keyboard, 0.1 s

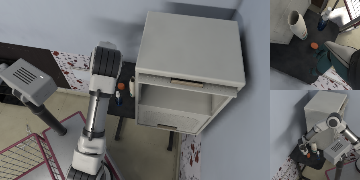R -106 985 723, 30 70 65, -15 71 -69, 48, tips 15 16 124, 24 78 125, 6 78 125, -10 40 66. Camera 1813, 0 86 50, 100 0 0

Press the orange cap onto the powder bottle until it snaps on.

> a3 f6 s1 k4 e1
